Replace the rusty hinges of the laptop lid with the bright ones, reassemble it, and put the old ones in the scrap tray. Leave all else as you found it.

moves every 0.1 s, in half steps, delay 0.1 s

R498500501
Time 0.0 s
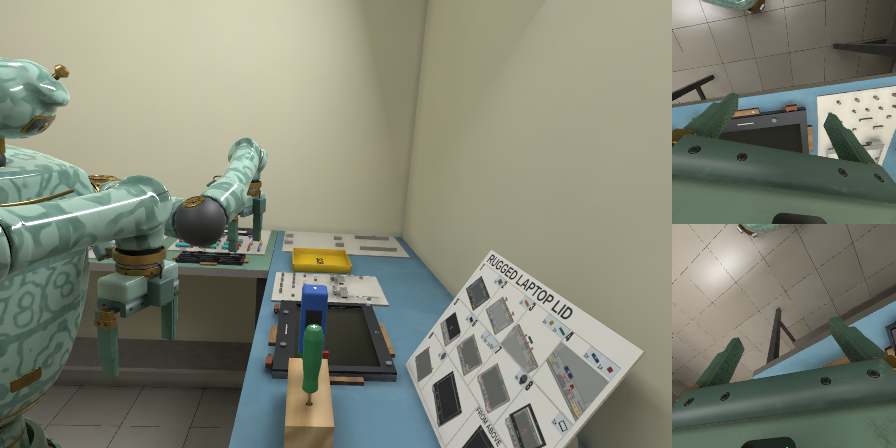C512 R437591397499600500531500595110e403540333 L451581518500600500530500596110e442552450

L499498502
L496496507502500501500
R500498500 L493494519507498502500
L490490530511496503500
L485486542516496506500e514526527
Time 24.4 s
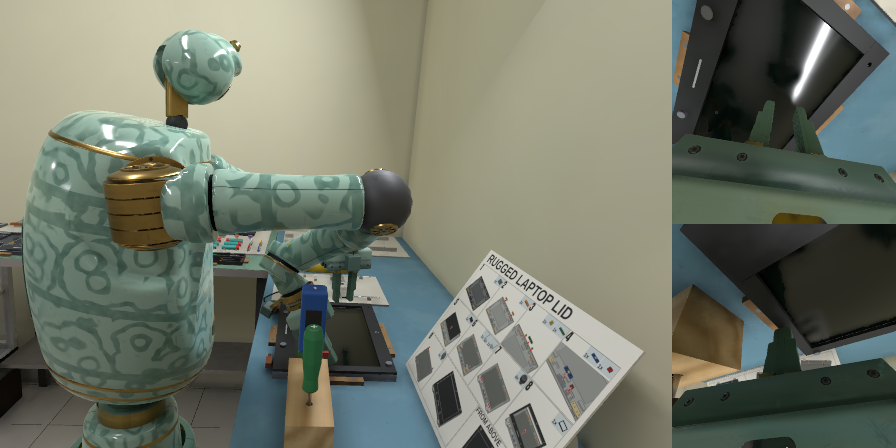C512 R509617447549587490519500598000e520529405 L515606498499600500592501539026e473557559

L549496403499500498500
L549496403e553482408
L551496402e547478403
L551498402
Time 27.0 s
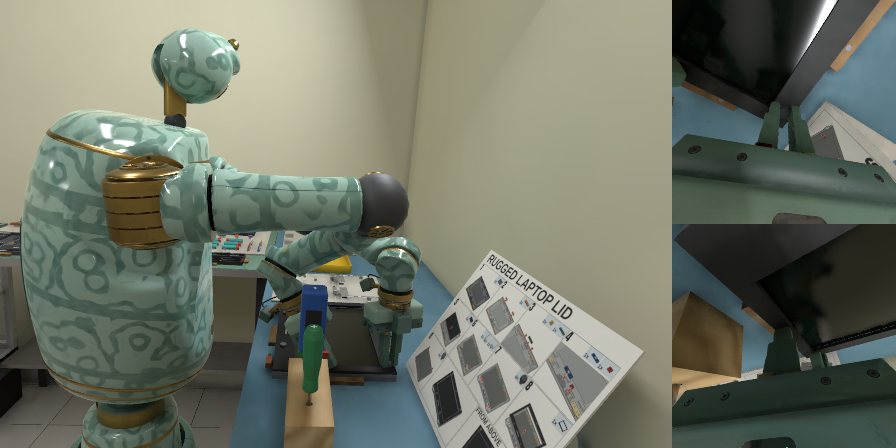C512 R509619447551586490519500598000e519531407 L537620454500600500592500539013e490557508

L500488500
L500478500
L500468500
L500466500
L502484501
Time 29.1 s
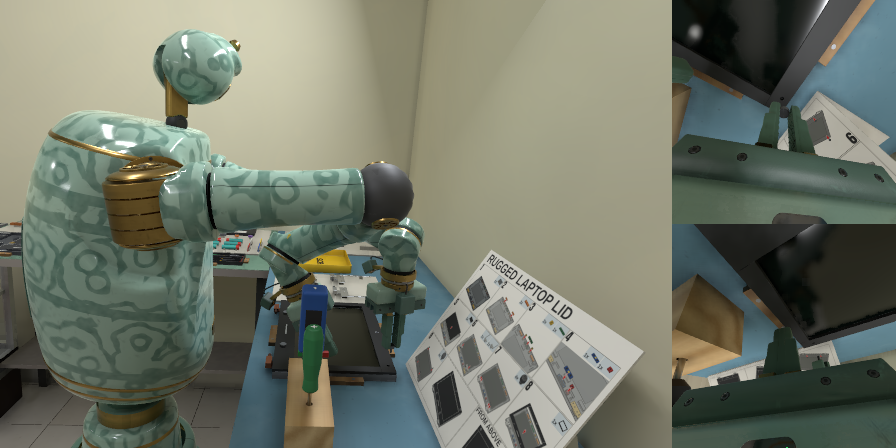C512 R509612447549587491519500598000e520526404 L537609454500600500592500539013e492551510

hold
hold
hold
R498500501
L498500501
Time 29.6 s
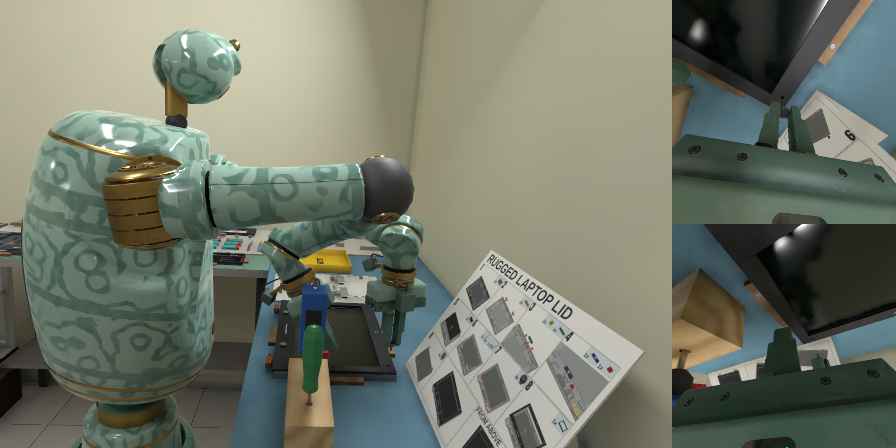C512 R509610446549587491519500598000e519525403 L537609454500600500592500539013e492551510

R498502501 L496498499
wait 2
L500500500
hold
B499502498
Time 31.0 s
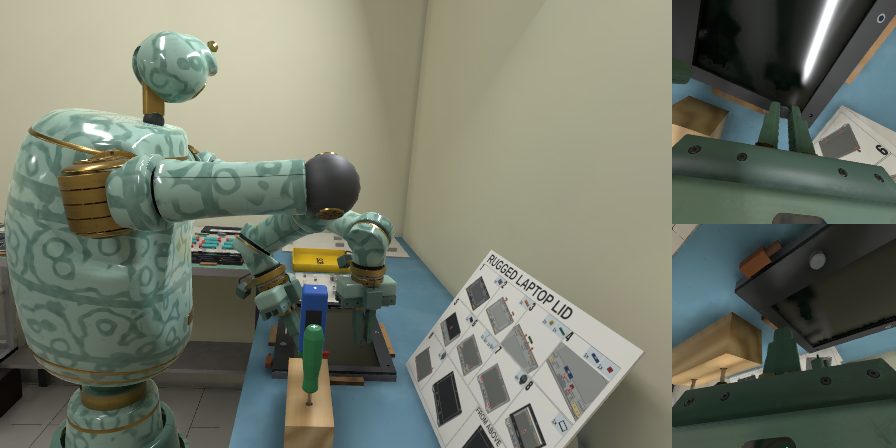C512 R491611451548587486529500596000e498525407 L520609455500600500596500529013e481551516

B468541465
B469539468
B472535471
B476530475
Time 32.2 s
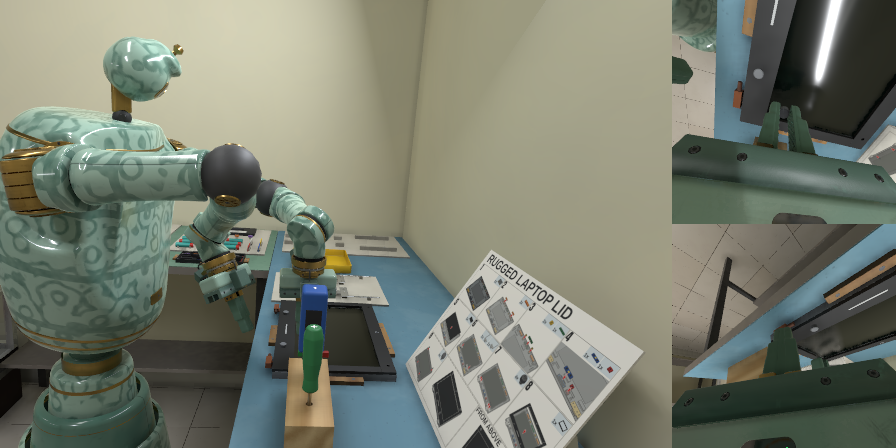C512 R464611461545587478544500590000e463525417 L494609461500600500599500513013e465551527

R513496494 L482496570
R510496497 L479496593
L475496601
L473496601
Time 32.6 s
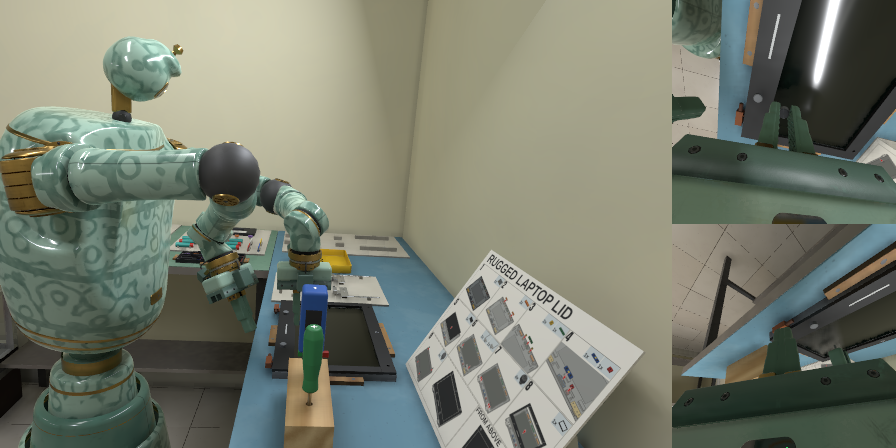C512 R466610461545587478544500590000e463524416 L491608473501600500599499513013e467552541

L473496601
R500500500 L473496603
L474496605
L473496603
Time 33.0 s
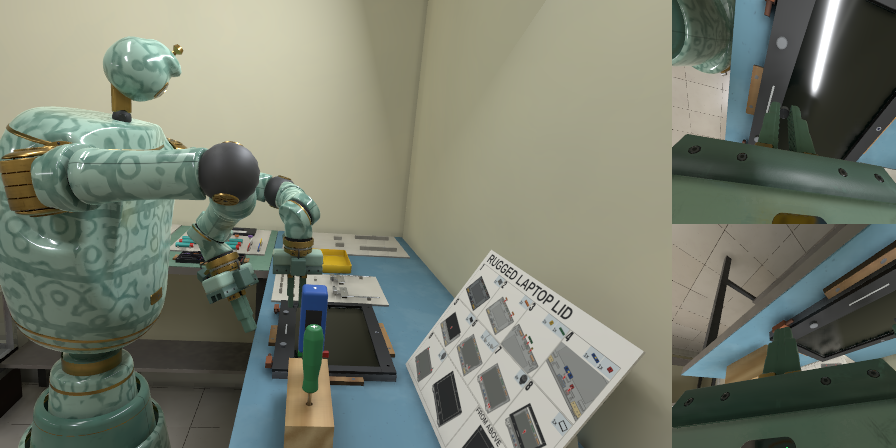C512 R466610461545587478544500590000e463524416 L485607494501600500599499513013e466552564

L472496604
L472496604
L473494603
L473494603
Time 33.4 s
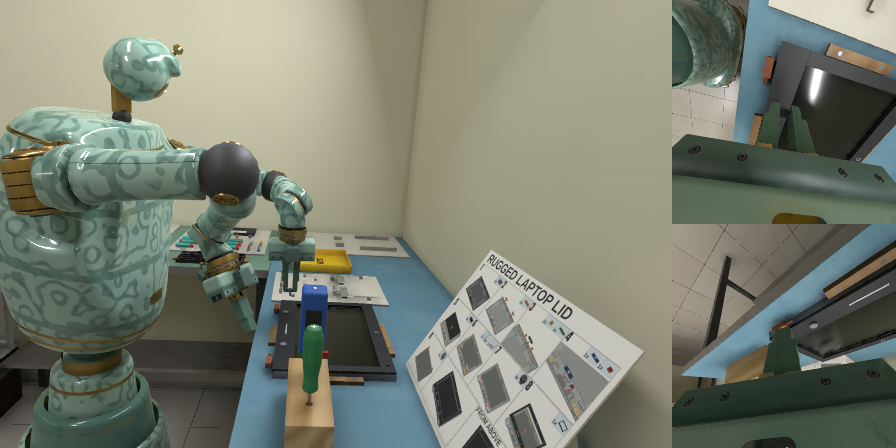C512 R466610461545587478544500590000e463524416 L480606516501600500599499513013e458551585

L473496603
L473500603
L474504599501500502500
L477516588
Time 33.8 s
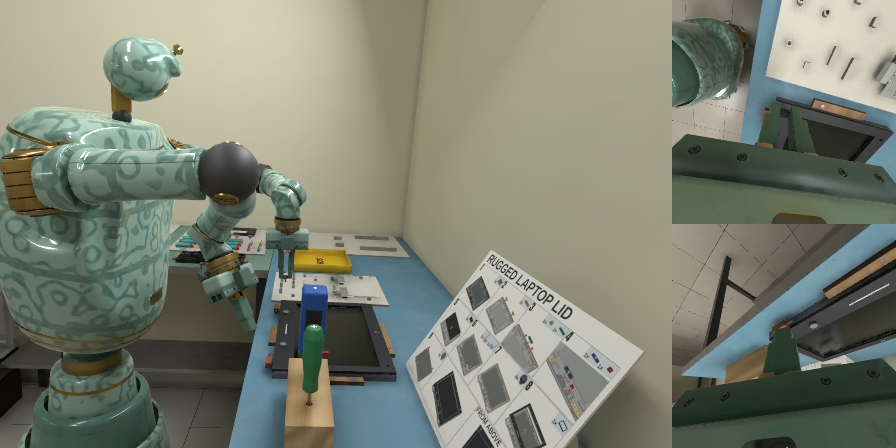C512 R466610461545587478544500590000e463524416 L475606538501600500599499513013e444548603

L481530572
L487542543
L496542516
L501526502
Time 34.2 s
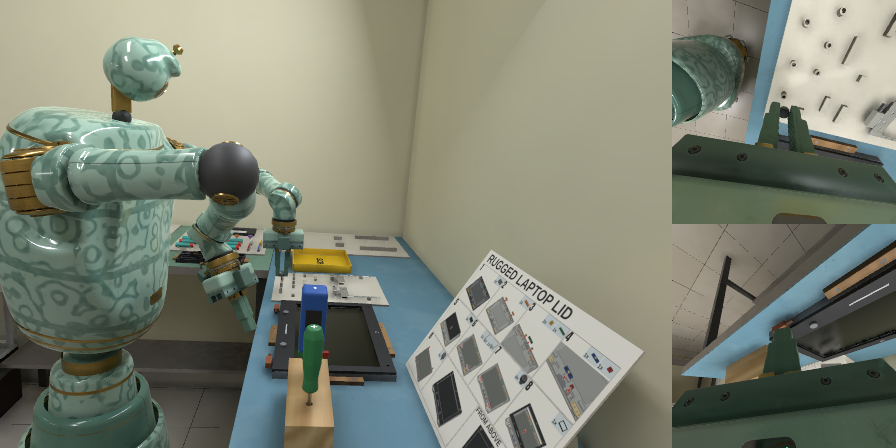C512 R466610461545587478544500590000e463524416 L471612553500600500599500513013e432548613

hold
hold
L498498499
L498500499
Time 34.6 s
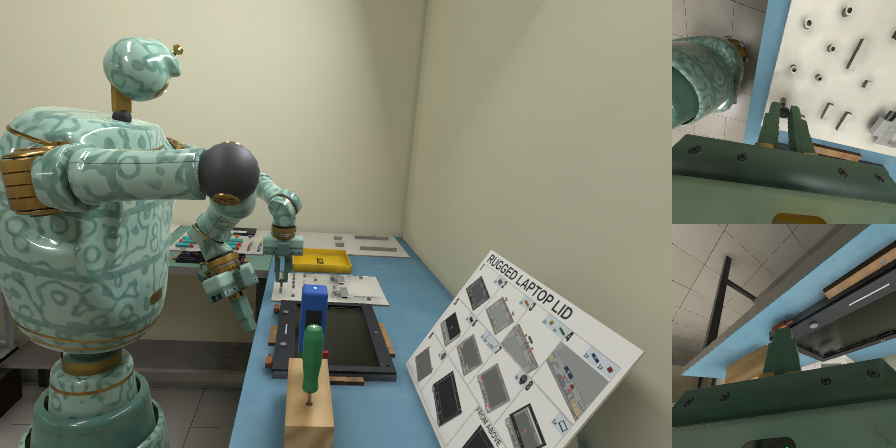C512 R466610461545587478544500590000e463524416 L471615553500600500599500513013e432549613

L498506499
L499514498
L499516498
L500514500
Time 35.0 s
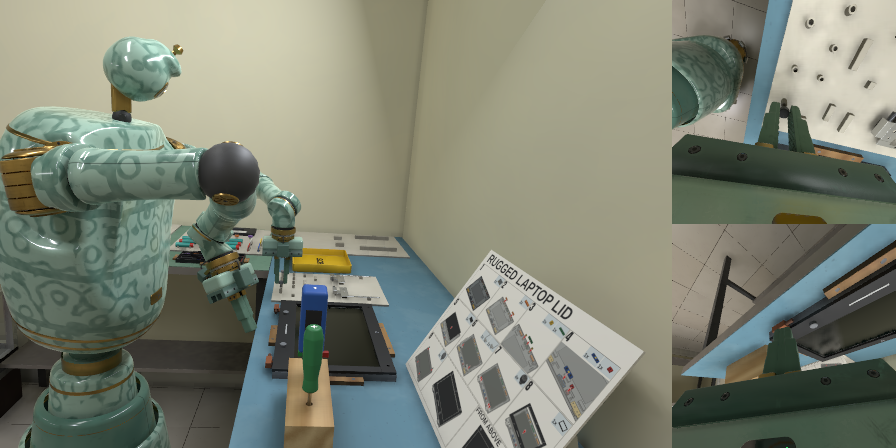C512 R466610461545587478544500590000e463524416 L471617553500600500599500513013e432550612

hold
hold
L498500499
hold
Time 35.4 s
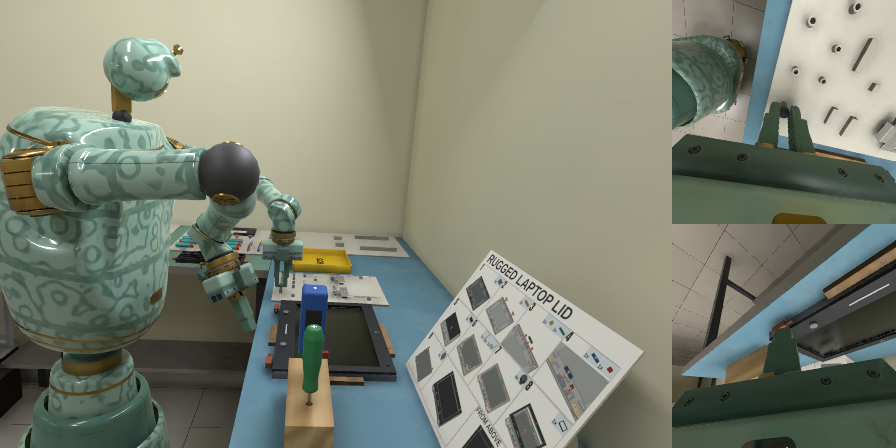C512 R466610461545587478544500590000e463524416 L471619553500600500599500513013e432551612

hold
L500506500
L500512500500500500513
L499510498
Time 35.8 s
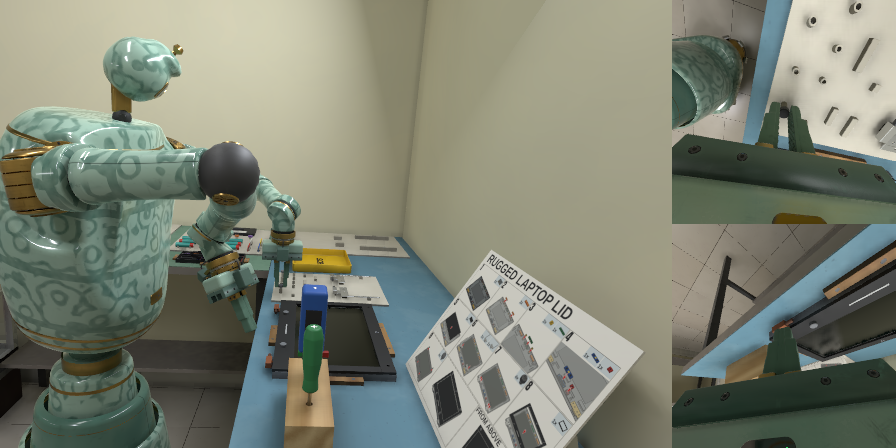C512 R466610461545587478544500590000e463524416 L471619553500600500599500513013e432551612

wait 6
L500498500
hold
hold
L498498501
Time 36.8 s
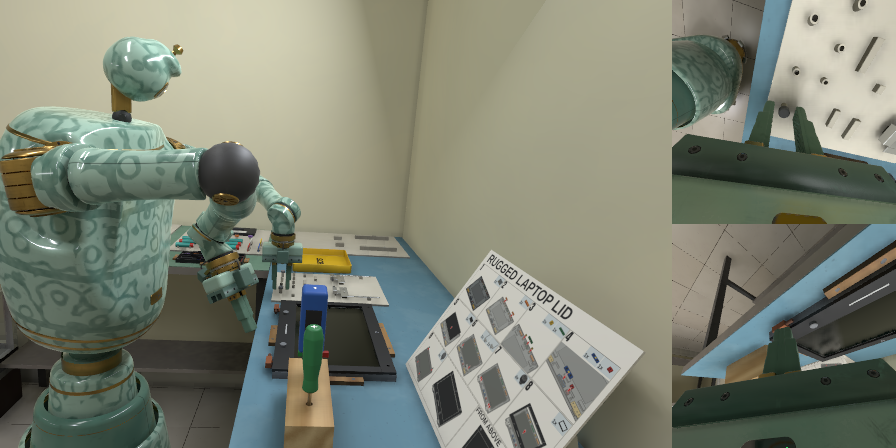C512 R466610461545587478544500590000e463524416 L471620552500600500599500513026e432552612

hold
R501500498502500501500 L500494500
R514500490514498504500 L501470496500504500500
R526500482526498509500 L501446487500508500500
R533500476532498512500 L504440455500516500500
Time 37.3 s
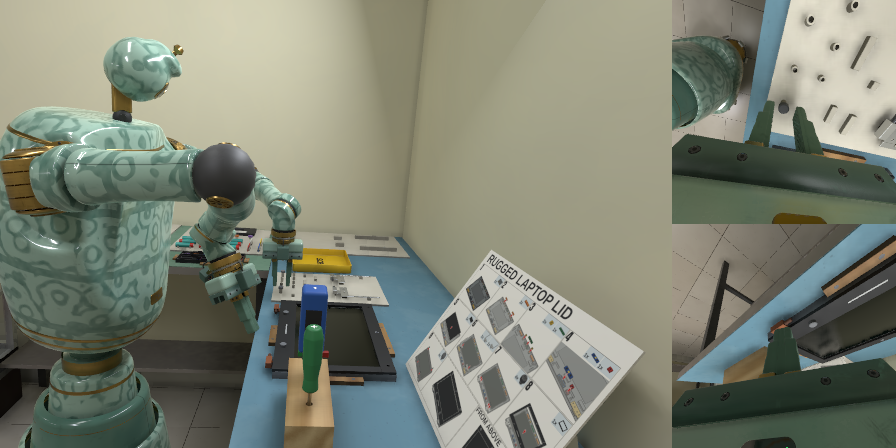C512 R468610460543589484544495590000e462525411 L471616552500600500599500511026e432551612

R535502476534498511500 L510448424500522500500
R537502477536496510500 L512466405500524500500
R537500477536496510500 L513484399500526500500e579500425
R535500477534496509500 L511492395500526500500
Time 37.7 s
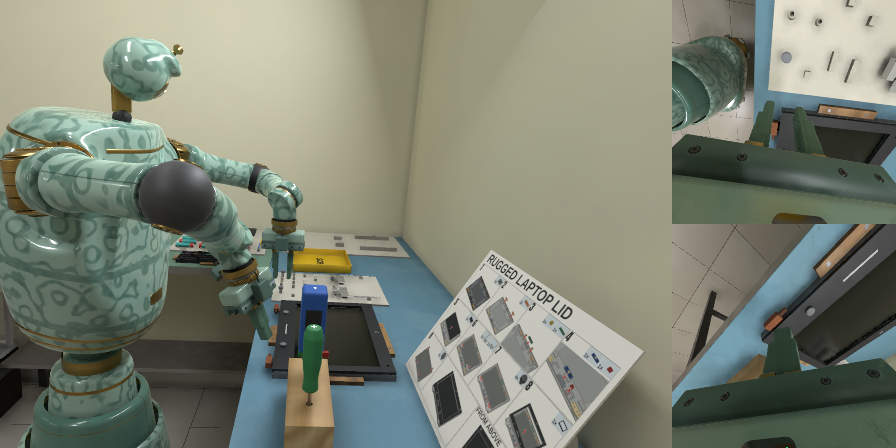C512 R476611455535593508543476587000e453529387 L473607536501600500600499495026e443549604

R536502479534498509500 L513494394500524500500
R534508480536498508500 L513494394500524500500
R532512480536498508500 L513494394500526500500
R523522485527498507500 L513494394500526500500
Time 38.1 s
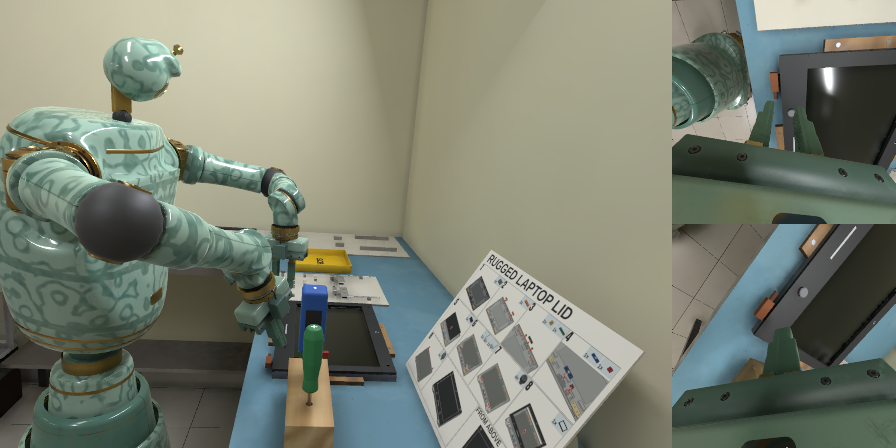C512 R483612450529590532544458579000e442535372 L476606513500600501597500477026e458549586

R512530492518498503500 L512494397498526501500
R504522499511500501500 L512496397498526499500
L514496396498526499500
R498500501500500500500 L513496394499524498500
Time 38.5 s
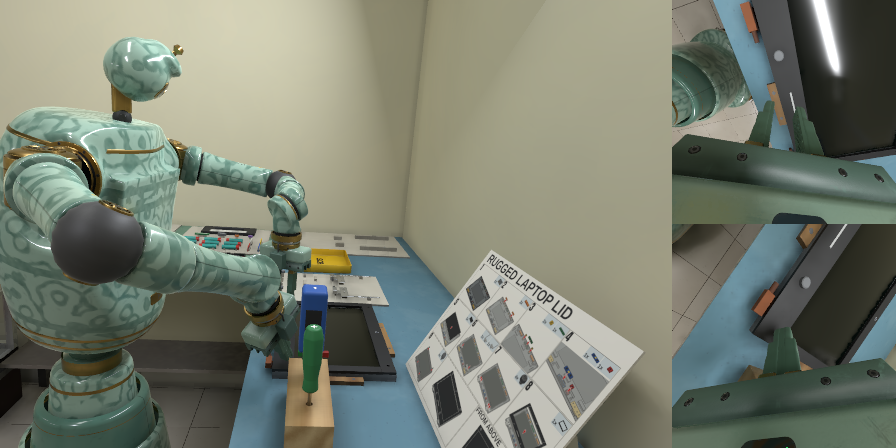C512 R486617448526586543545450574000e438540368 L479605491500600500591500458026e466549564

L512500397499524498500
L511514409498524499500
L511530424498522501500
L506542457500514500500
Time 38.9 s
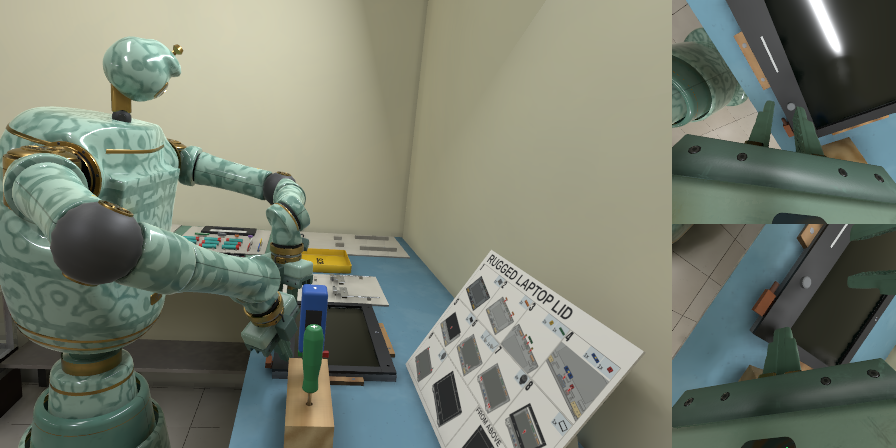C512 R486617448526587543545450574000e438540368 L481607470500600500582500443026e468548543

L504542484499506498500
L500528500
hold
hold
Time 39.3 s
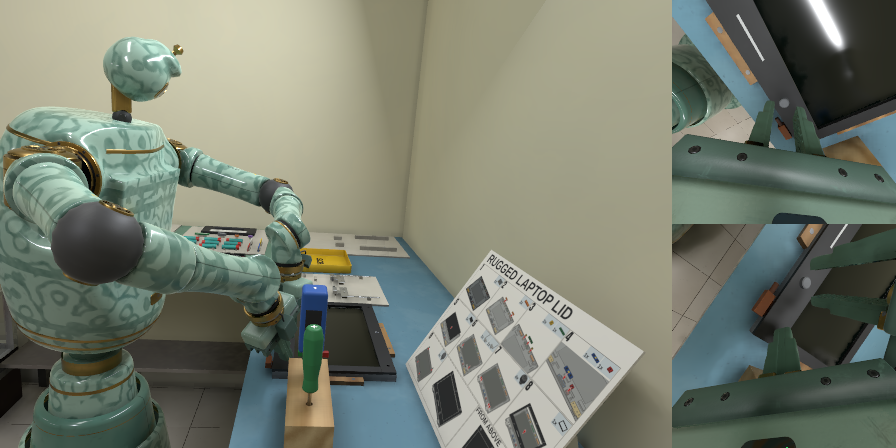C512 R486617448526587543545450574000e438540368 L482614466500600501579500439026e467551536

hold
R498510501 L502512501
R496524501 L503526503
R496528501 L501528502
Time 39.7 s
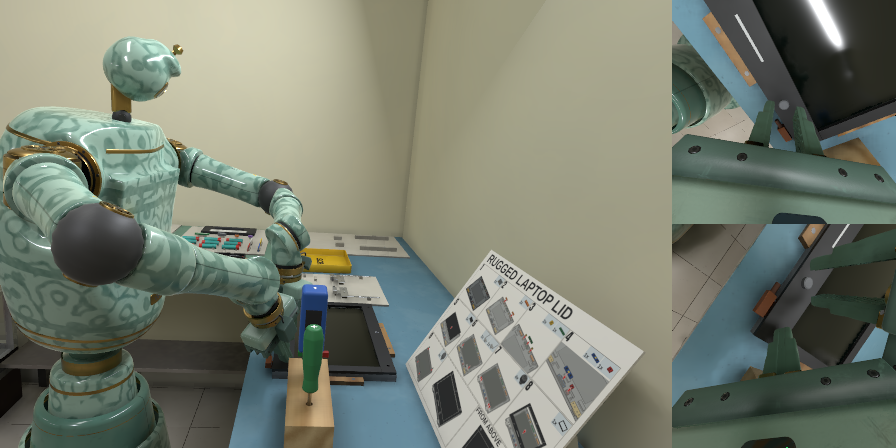C512 R485619448526587543545450574000e438541368 L482616466500600500580500439026e467552536

R498524501 L501522502
R498526499 L500514500
hold
hold
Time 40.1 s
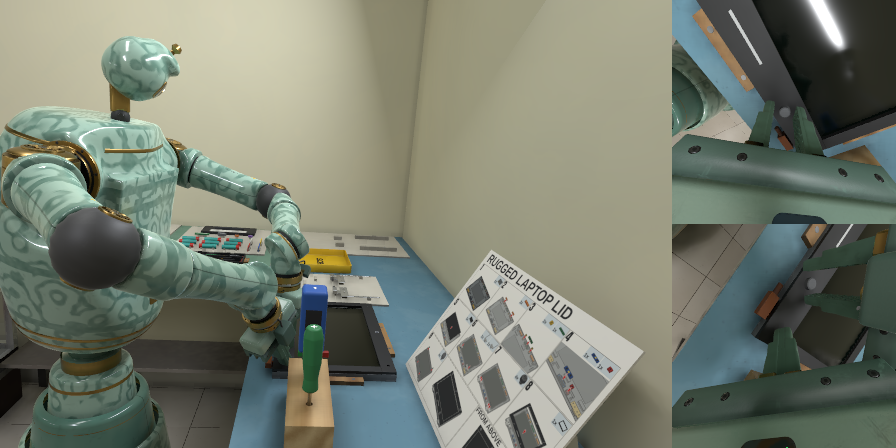C512 R486620449527586544544449574000e437542368 L482620467500600500580500439026e466555536

L502498499500500500475
hold
hold
hold
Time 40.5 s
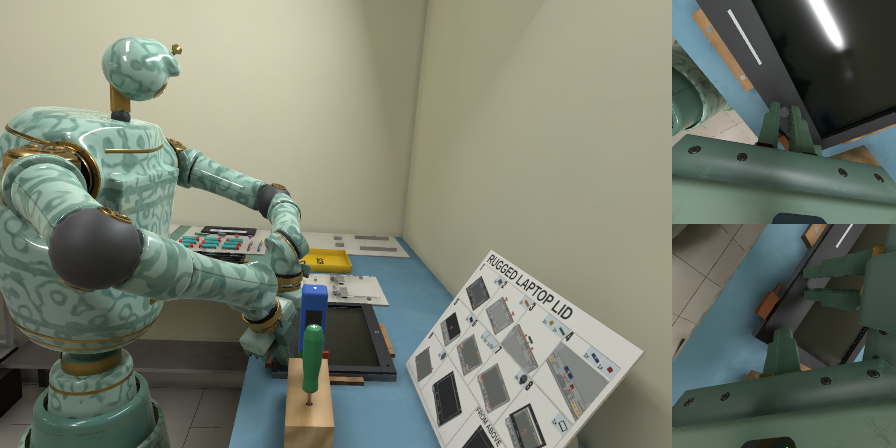C512 R486620449527586544544448574000e437543368 L482620467500600500580500439013e466555536

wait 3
L502500501
hold
L504500501
hold
hold
L504490501
L504480501
L504468501
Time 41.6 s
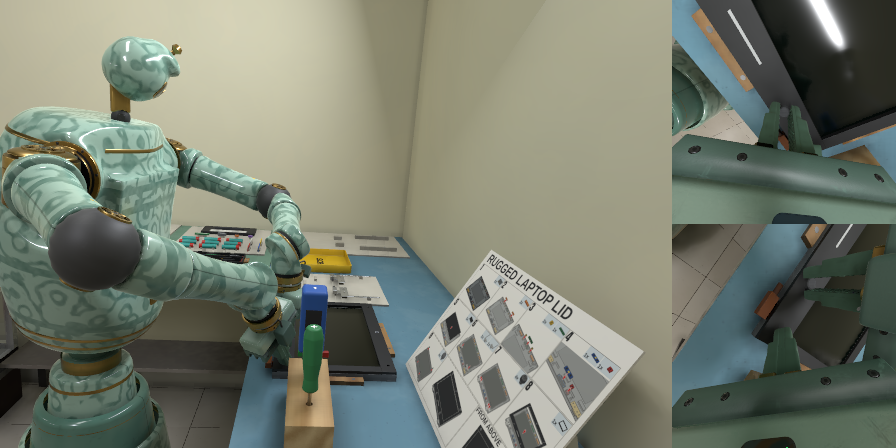C512 R486620449527586544544448574000e437543368 L482620467500600500580500439013e466555536

L504464501
L502478501
hold
hold
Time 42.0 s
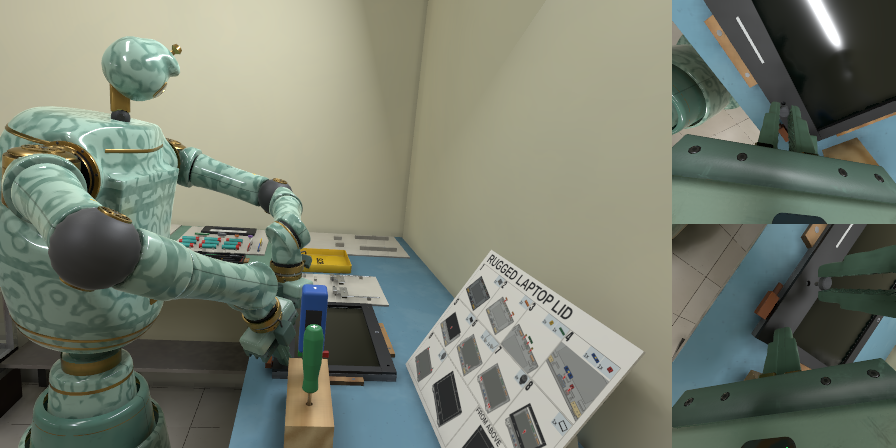C512 R486620449527586544544448574000e437543368 L482614467501600500580500440013e467552537

hold
hold
L501502498
hold
hold
L502502499
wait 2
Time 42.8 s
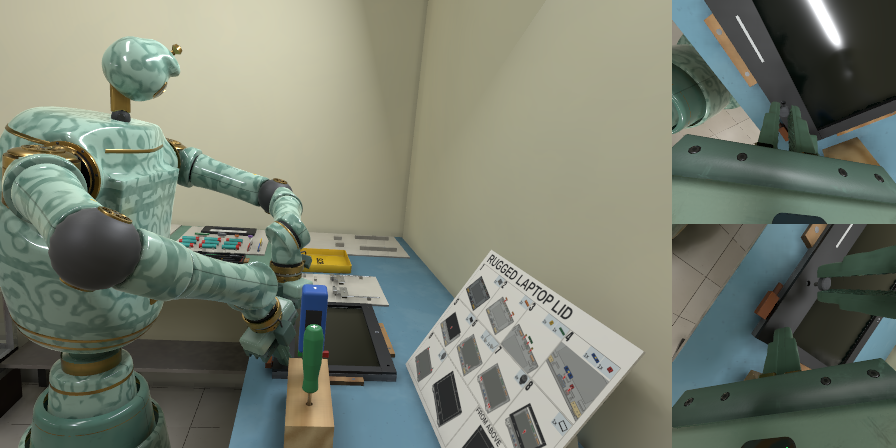C512 R486620449527586544544448574000e437543368 L482614467500600500580500439013e467552536

R499498504 L500472515
R502470508 L497448534
R503448512 L493450564
R500446508 L486468589
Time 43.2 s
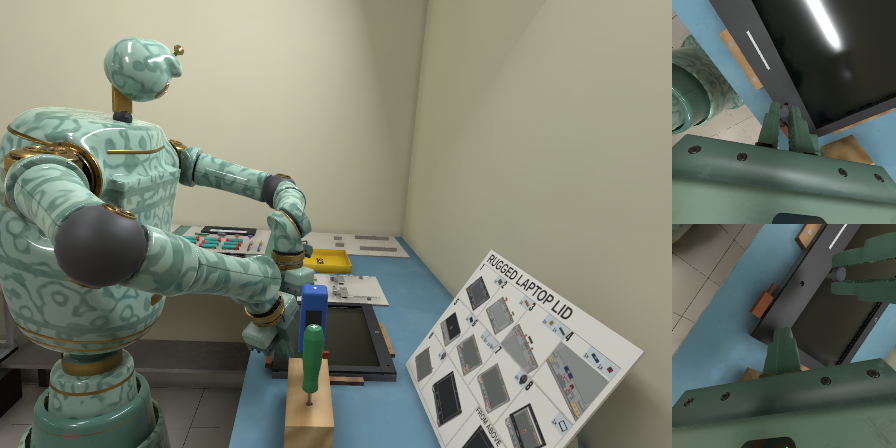C512 R486616450526586543545450574000e438541369 L482608471501600500580499439013e468549540

R501468504 L485486600
L486496602501500502500
L486502604
L486502604
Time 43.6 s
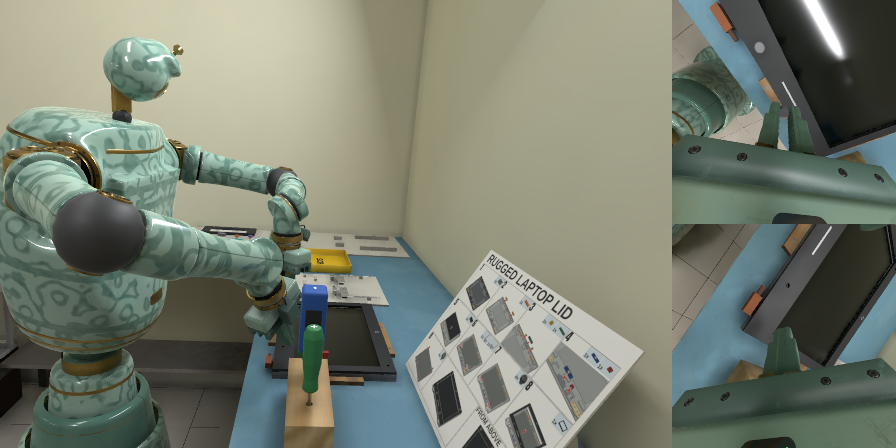C512 R486610450526587543545450574000e438538368 L479605492501600499580499439013e468546561

L486502604
L486502604
L486502604
L484500604
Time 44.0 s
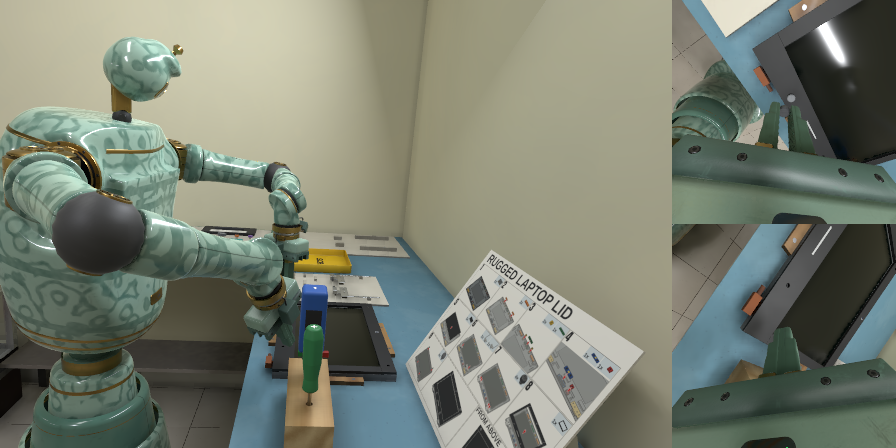C512 R486610450526587543545450574000e438538368 L477605514501600499580499439013e461545582

L484500604
L486502602
L486502602
L486502602
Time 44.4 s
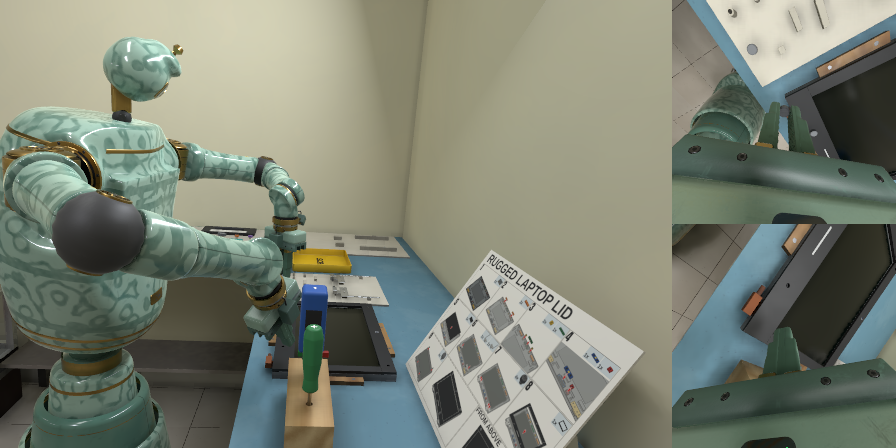C512 R486610450526587543545450574000e438538368 L474605536501600499580499439013e448543601

L486502602
L485508600
L488522589501500502500
L491534571
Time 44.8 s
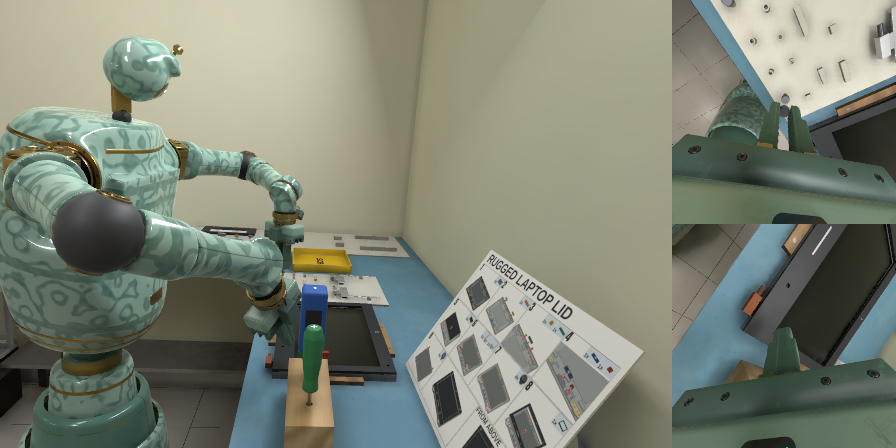C512 R486610450526587543545450574000e438538368 L471606557500600499580499439013e431541615

L495542541
L498540513
L498526501
hold
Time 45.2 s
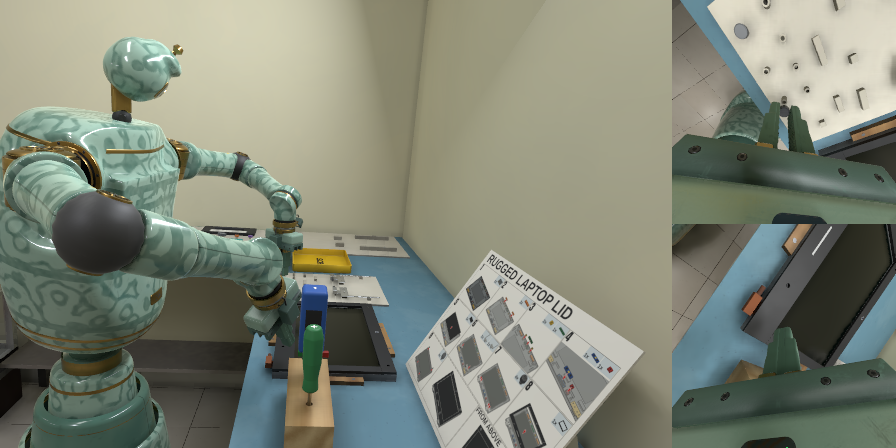C512 R486610450526587543545450574000e438538368 L470615565500600500580500439013e424542618

hold
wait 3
L498498501
R499498498
hold
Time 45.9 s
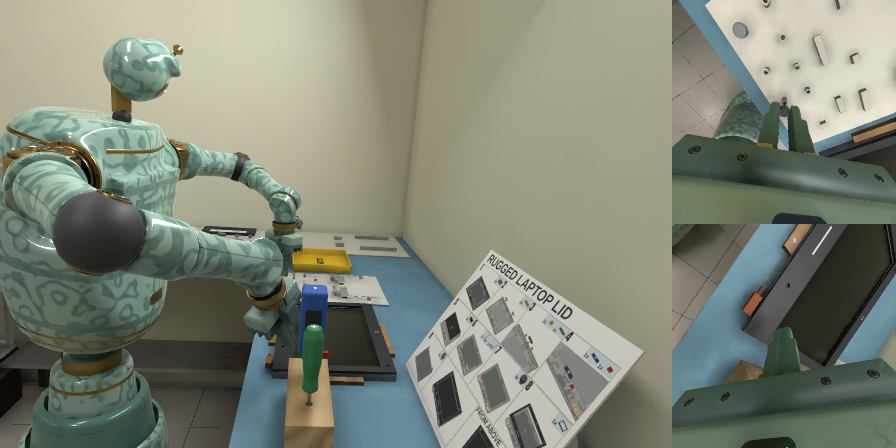C512 R486610450526587543545450574000e438538368 L470615565500600500580500439013e424542618

R500500500 L499498498
R500500500
L500500500
L500508500
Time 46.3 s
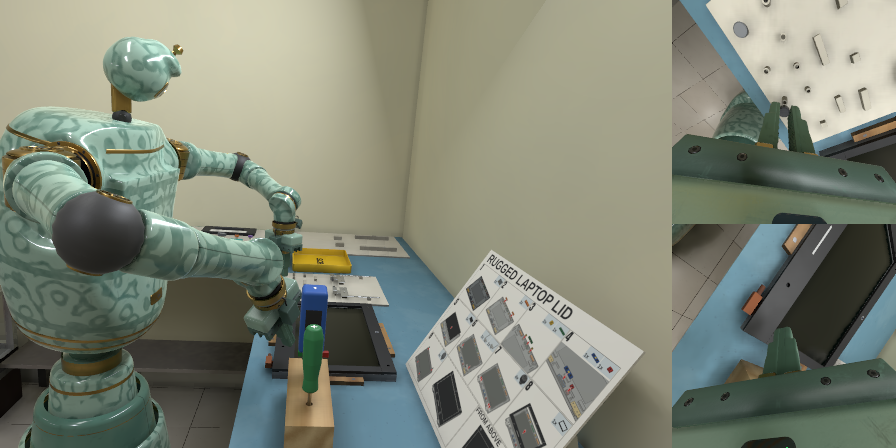C512 R487610450526587543545450574000e438538368 L470615564500600500580500439013e425542618

L499516498
L499518498
L499514498
hold
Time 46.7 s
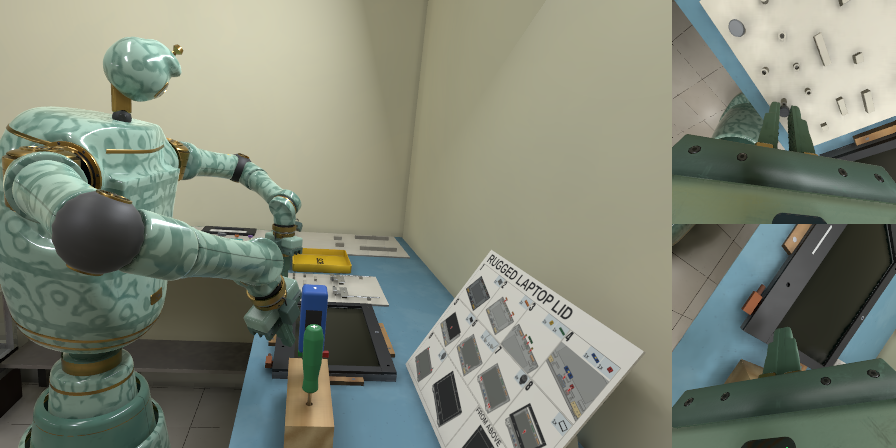C512 R487610450526587543545450574000e438538368 L470617564500600500580500439013e425543618

L500512500
hold
hold
L498502501
